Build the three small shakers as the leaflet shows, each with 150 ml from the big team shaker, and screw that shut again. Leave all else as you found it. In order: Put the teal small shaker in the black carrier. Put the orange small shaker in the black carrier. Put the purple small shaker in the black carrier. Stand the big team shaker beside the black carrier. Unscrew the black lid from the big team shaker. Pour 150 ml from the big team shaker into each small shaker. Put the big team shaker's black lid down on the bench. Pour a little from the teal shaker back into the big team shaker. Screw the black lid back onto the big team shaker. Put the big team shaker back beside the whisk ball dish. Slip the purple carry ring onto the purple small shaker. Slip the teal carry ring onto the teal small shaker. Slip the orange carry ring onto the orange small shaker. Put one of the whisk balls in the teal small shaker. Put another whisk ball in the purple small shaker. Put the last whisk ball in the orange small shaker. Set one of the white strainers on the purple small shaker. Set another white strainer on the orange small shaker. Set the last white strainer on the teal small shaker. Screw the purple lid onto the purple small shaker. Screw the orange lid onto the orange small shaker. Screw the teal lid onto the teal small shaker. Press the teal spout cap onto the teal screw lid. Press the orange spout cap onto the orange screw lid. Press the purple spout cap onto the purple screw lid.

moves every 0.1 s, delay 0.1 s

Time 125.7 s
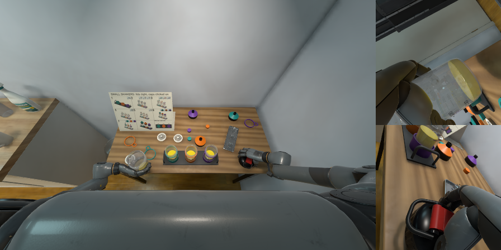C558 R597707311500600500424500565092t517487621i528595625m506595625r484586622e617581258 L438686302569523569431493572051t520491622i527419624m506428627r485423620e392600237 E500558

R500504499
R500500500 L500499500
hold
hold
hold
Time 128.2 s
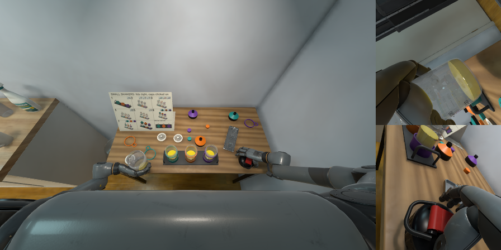C558 R597707311500600500424500565096t517478617i530615618m506615620r481615617e618581258 L437686302569523569431493572051t520491622i527419624m506428627r485423620e392600237 E500558

R501477500
R500473500
R500473500
R500481500
hold
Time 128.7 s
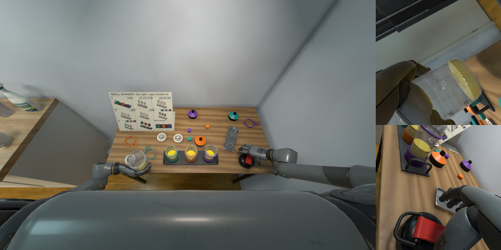C558 R597695311500600500424500565096t517478617i530615618m506615620r481615617e623570255 L437686302569523569431493572051t520491622i527419624m506428627r485423620e392600237 E500558

R500499500
hold
R500500499t500502501i500499501m500499501r500499501
R493497492502498498500t500508504i499493504m500493504r501493504
R483492482505495496500t500512506i499488506m500487505r501488504
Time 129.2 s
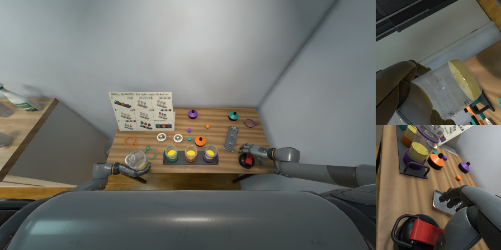C558 R597693311500600500424500565096t517479617i530615619m506615620r481615617e623568255 L437686302569523569431493572051t520491622i527419624m506428627r485423620e392600237 E500558

R476492475507493495500t500511505i499487505m500487503r501487503
R472494472508492494500t500501501i499489503m500490501r501490501
R470495471509492494500t500502501
R467496470511491493500t500504501i500499500m500501500
R464496469512489492500t500512503i500496501m500499500
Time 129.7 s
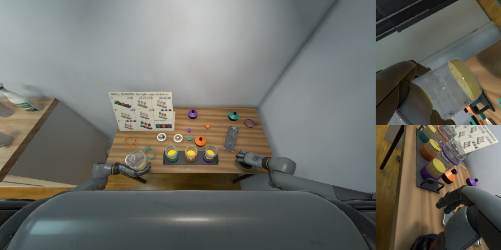C558 R584689299508599513416500554094t517488622i528598625m506600624r483599621e624571233 L437686302569523569431493572051t520491622i527419624m506428627r485423620e392600237 E500558

R463496470513489493500t500503501i500500499
R462496473514489494500t500503501i500498500
R461496476514489494500t500514502i500492501m500495500
R460497479514489494500t500497499i500501500m500499500
R460498483514489495500t500499500i500501500m500499500
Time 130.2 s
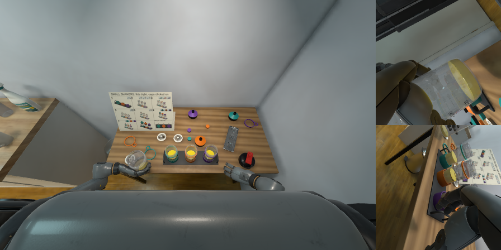C558 R563686285515590540407500536081t517499625i528595625m506598624r483599621e610582203 L437686302569523569431493572051t520491622i527419624m506428627r485423620e392600237 E500558

R460498486514489497500t500492498i501506499m500502500
R459498489514489498500
R459498492514489498500
R459498495514489498500
R459499498514488498500
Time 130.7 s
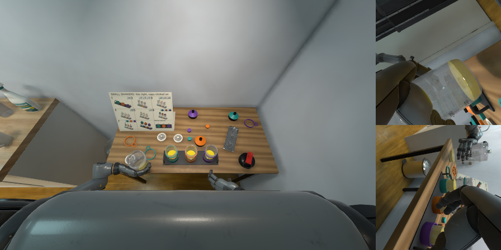C558 R541684279510575565401500515086t517495624i528598625m506598624r483599621e591589187 L438686302569523569431493572051t520491622i527419624m506428627r485423620e392600237 E500558

R460499501514488499500e481513500
R459498504514489501500
R460498509514489501500
R459498512514488501500
R459498514514488502500
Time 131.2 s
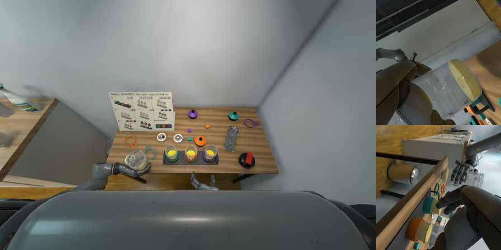C558 R518683281495554584400500494087t517495624i528598625m506598624r483599621e579597187 L437686302569523569431493572051t520491622i527419624m506428627r485423620e392600237 E500558

R459499517514488503500
R458499521514489504500
R459500525514489504500
R461509526513489504500
R464518525511490504500
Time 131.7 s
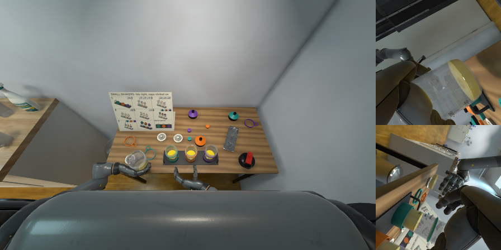C558 R494681292474528592404500473087t517495624i528598625m506598624r483599621e570610200 L437686302569523569431493572051t520491622i527419624m506428627r485423620e392600237 E500558

R474522520508492503500
R484521513505495502500
R493513505
hold
R501500499
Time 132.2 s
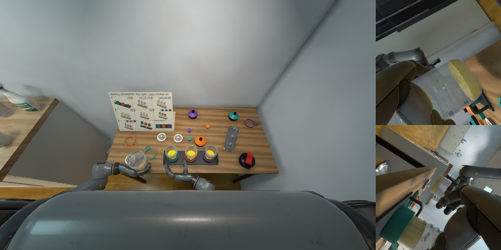C558 R481690301462514592408500462087t517495624i528598625m506598624r483599621e560619218 L438686302569523569431493572051t520491622i527419624m506428627r485423620e392599236 E500558

hold
R500500501
R496500507
R491500514
R488501521
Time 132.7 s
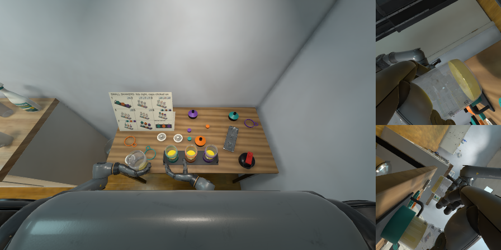C558 R481690302462514592408500462087t517495624i528598625m506598624r483599621e560619219 L437686302569523569431493572051t520491622i527419624m506428627r485423620e392600237 E500558

R487502524
R487502526
R489503525
R490503524
R490503523
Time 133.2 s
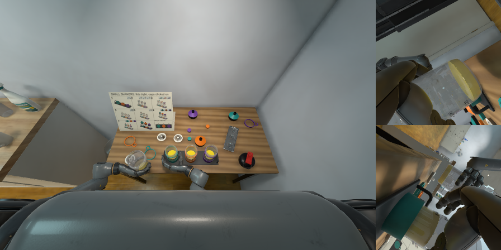C558 R474691315462514592408500462087t517495624i528598625m506598624r483599621e553621230 L438686302569523569431493572051t520491622i527419624m506428627r485423620e392600237 E500558

R492503519
R494502513
R497501507
Rt500501500
hold
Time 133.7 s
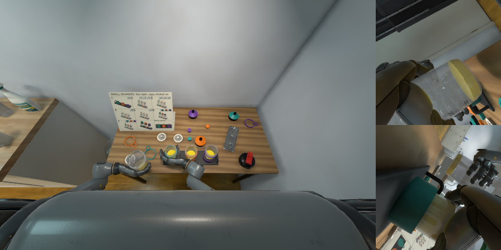C558 R470693324462514592408500462087t517495624i528598625m506598624r483599621e548621240 L438686302569523569431493572051t520491622i527419624m506428627r485423620e392600237 E500558

hold
Rt500502500i500497500m500497500r500497500
Rt500507500i499492500m500491500r501491500
Rt500511500i499488500m500488500r501488500
Rt500511500i499488500m500488500r501488500
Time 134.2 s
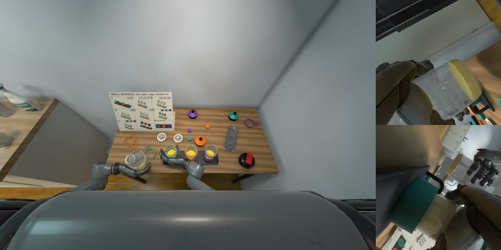C558 R470693324462514592408500462080t517498624i528594625m506595624r483595621e548621240 L438686302569523569431493572051t520491622i527419624m506428627r485423620e392600237 E500558

Rt500510500i499488500m500488500r501488500
Rt500510500i499488500m500488500r501488500
Rt500499500i499488500m500488500r501488500
Rt500496500i499488500m500488500r500502500
Ri499488500m500488500
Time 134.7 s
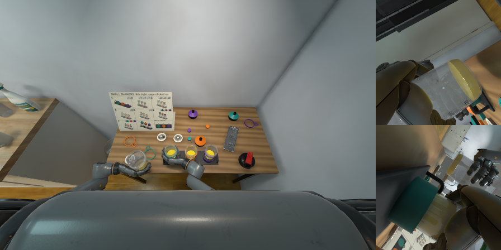C558 R470693324462514592408500462047t517511624i526575625m506575625r485576621e548621240 L437686302569523569431493572051t520491622i527419624m506428627r485423620e392600237 E500558

Rt500509499i500498499m500501499r500499500
Rt502529496i500493497m500500498r500497500
Rt503544490i499485494m500496497r500495499
Rt503539489i498480493m500493497r500493499
Rt502531491r501492499
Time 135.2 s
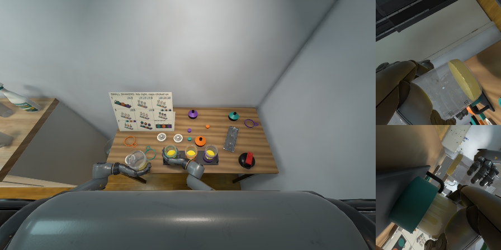C558 R470693324462514592408500462031t518520622i525568623m506567623r485576621e548621240 L437686302569523569431493572051t520491622i527419624m506428627r485423620e392600237 E500558

Rt502528493
Rr500494499
Rr500494499
hold
R499497499
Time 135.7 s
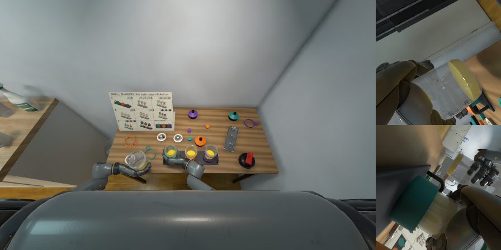C558 R470693324462514592408500462026t518522622i525567622m506562621r485571620e548621240 L437686302569523569431493572051t520491622i527419624m506428627r485423620e392600237 E500558

R499495499
R499492499
R500489498
R500483499
R499478498
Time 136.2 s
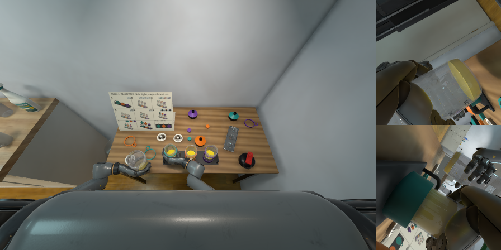C558 R470690324462514591408500462026t518522622i525567622m506562621r485570619e550621238 L437686302569523569431493572051t520491622i527419624m506428627r485423620e392600236 E500558

R498475492499499500500t501529492i499483496r500497500
R498475485498499499500
R496481476496498498500
R495489470495498498500
R494492467495498498500
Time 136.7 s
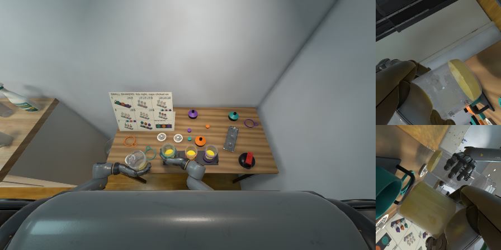C558 R469678317461518590408500460026t518522622i525567623m506562621r485569620e559621228 L438686302569523568431493572051t520491622i527419624m506428627r485423620e392600237 E500558

R493492466495497498500
R494493466494497498500
R494493467495497497500
R494493467495497497500
R494493467495497498500
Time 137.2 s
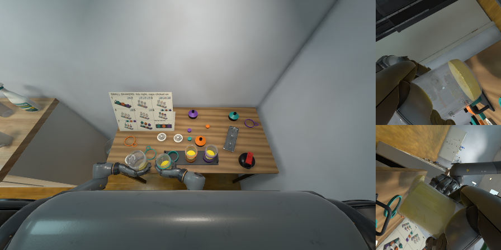C558 R465675299457529586411500455026t518522622i525567623m506562621r485569620e567618219 L438686302569523569431493572051t520491622i527419624m506428627r485423620e392600237 E500558

R494493466494497498500
R493492466494497497500
R493492467495498497500
R494493467495498497500
R493492468494497496500
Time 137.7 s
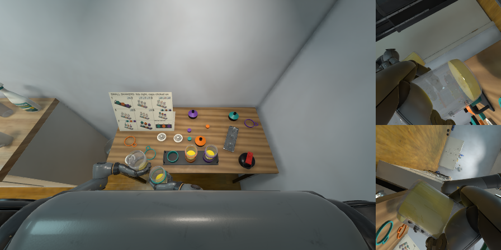C558 R462671280455540580413500451026t518522622i525567623m506562621r485569620e572615213 L438686302569523569431493572051t520491622i527419624m506428627r485423620e392600237 E500558

R492490473493496496500
R491487492491496495500e517507543
R490485509489495493500e516509571
R490484517487495492500t500529492i499484496r500496500e510505584
R490484518487495492500
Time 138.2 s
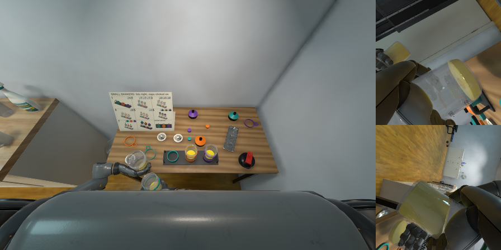C558 R457666271454555570417501445026t518522622i525567623m506562621r485569620e580616229 L437686303569523569431493572051t520491622i527419624m506428627r485423620e392600237 E500558

R489484517488494492500i499482495
R487483516488494492500
R488484514488496491500
R489486513488497491500
R490490512487499491500
